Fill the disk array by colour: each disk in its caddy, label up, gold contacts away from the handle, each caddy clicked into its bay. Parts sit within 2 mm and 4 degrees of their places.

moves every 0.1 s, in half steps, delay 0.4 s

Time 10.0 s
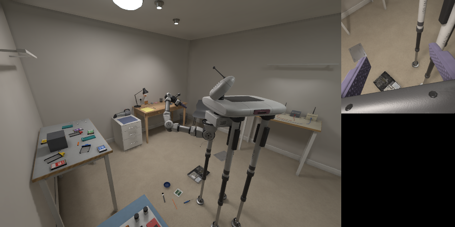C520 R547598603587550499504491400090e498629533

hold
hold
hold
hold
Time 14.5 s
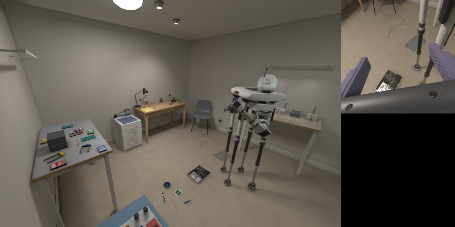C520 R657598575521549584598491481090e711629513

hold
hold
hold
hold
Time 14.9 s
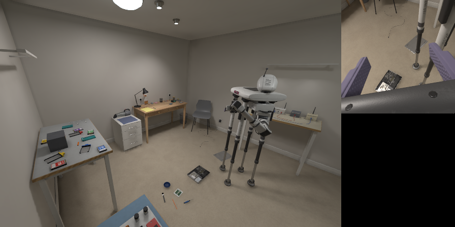C520 R657599575520549585598491482090e713629514

R500496500
R500484500e500484500
R500468500e500468500
R500454500e500456500
R500450500e497452500
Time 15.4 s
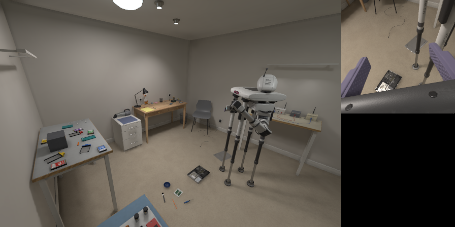C520 R657598575520549585598491482090e713629514

R500452500e500454500
R500462500e501460498
R500478500e501474498
hold
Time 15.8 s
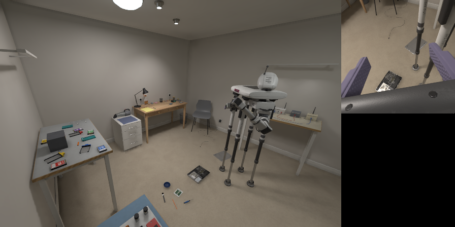C520 R657590575520549585598491482090e713622514

hold
hold
hold
hold
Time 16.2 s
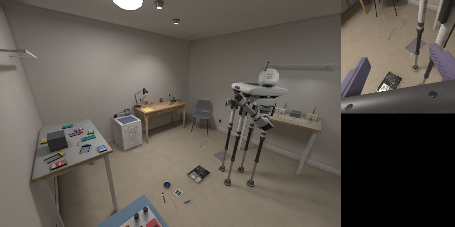C520 R657583575520549585598491482090e713614514

R502498501
R506494502501502498500
R512486504505504497500
R522478507508504493500
R535468510511508493500e493512502
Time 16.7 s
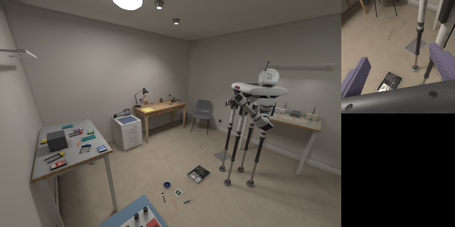C520 R657584575520549585598491482090e713614514

R545458510513512490500e491514505
R557452509516516487500e489518507
R572444503515518484500e489518507
R582440496516522482500e488522508
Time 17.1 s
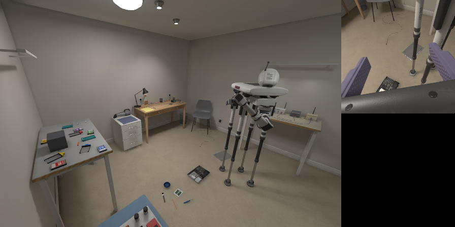C520 R661580576524545586597489479090e713614514

R594440485515528481500e487524510
R605442471513532480500e487526510
R615446458511536480500e490530510
R623454442508542481500e483532515
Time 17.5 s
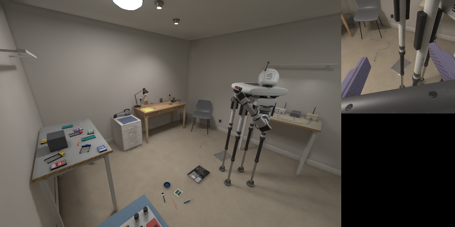C520 R675569577539533586592482465090e711617516

R626466421502546484500e485536516
R628482403497550488500e488538516
R628500387491550493500e485538519
R624522373486550499500e487542520
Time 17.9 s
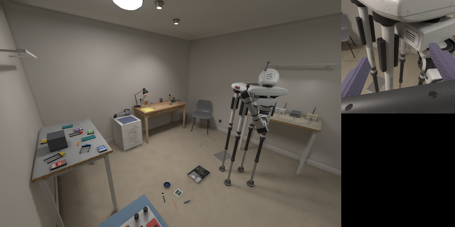C520 R699557570563518576577474442090e709623517

R618544361482550506500e491544518
R619568350480544515500e500544513
R626590345483532525500e514538501
R638602352490516533500e534532486
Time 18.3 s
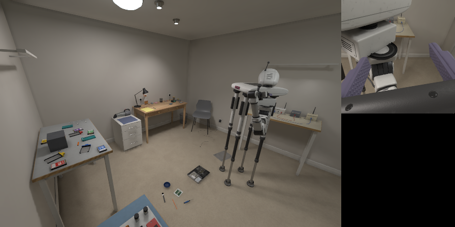C520 R728555547586516548550465421090e706631521

R652610373497502536500e547524476
R664616400503492538500e558518469
R670620428500488538500e562512467
R667616451489486537500e555502469
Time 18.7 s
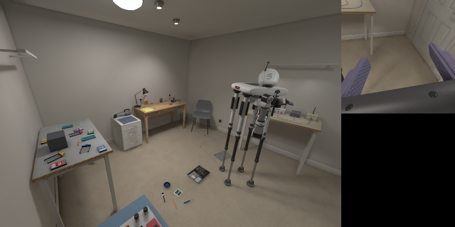C520 R754572515592533520534460415090e707640523

R656596468469484529500e538484474
R642570475447482519500e513458480
R626552480429478510500e490438487
R607548481420472508500e478432493
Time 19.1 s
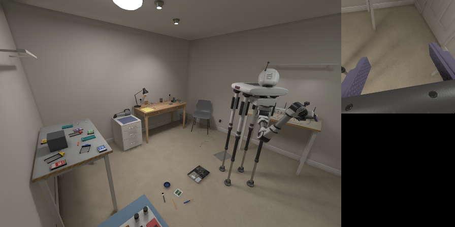C520 R790597496577558526550470418090e719644516

R590554480419466509500e481430495
R578560483422460512500e484432498
R562564486426456516500e484434500
R547568489431454517500e483436505
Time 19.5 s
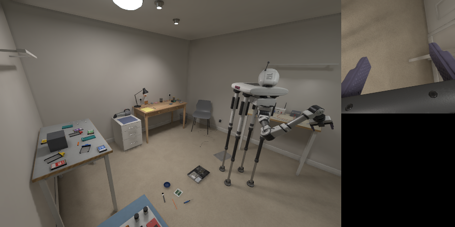C520 R819613491565575508566448446090e723636512

R536568493435452517500e485442506
R524568499442452518500e483446509
R514566501449454519500e488452508
R506560505455456518500e490452510
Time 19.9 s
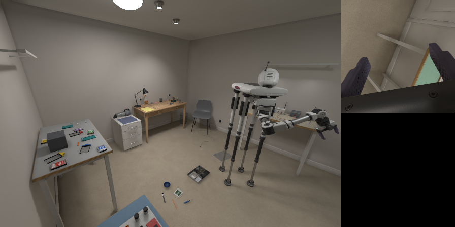C520 R834627487558580483581441503090e719622511

R501556508461458517500e490456510
R495552509466462517500e493464509
R493546509472468513500e493470509
R491540511478472511500e493472509
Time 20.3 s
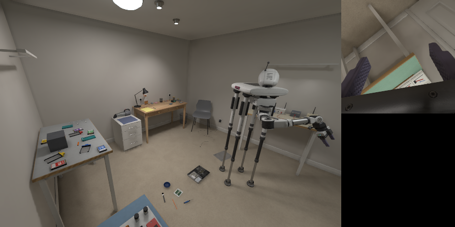C520 R838642487556578470577465553090e716610513

R490532510483476512500e495476506
R491526508487482510500e496482505
R493518505491488505500e496486505
R498510503496492502500
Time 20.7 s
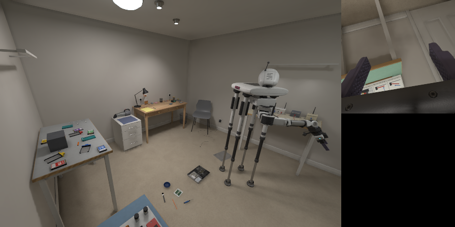C520 R837653489556576467562489578090e714602515

hold
hold
R500500500
B495499500
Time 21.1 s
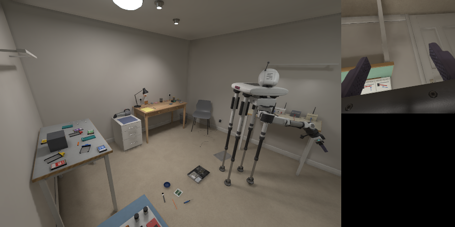C520 R835658491555577467551500586090e714598516

B485497500
B473494500
B461492500
B452490499
B445489499
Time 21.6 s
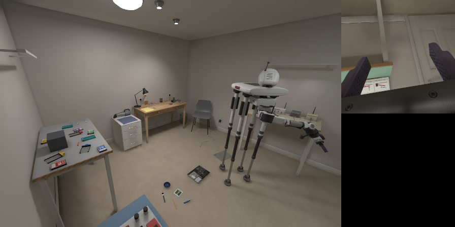C520 R835659491556577468551500586090e714598517

B440487500
B438487500
B437487500
B439487499
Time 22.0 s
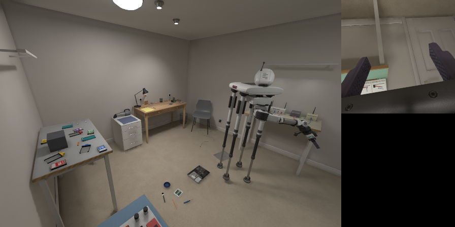C520 R833658507555577468551500586090e711598532

B443488499
B449489500
B457491500
B467493500
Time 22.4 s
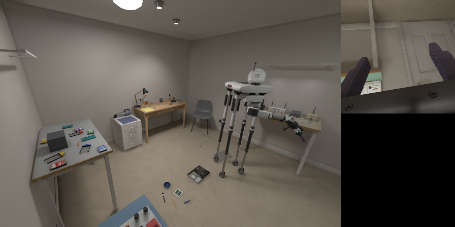C520 R828658534556577468551500586090e706598560

B478495500
B490498500
B497498495
B499494485
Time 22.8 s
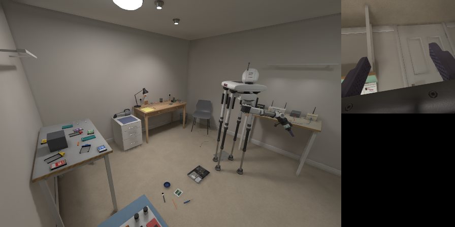C520 R824658558555577467551500586090e702598583

B497488472
B494482458
B491478447
B490474439
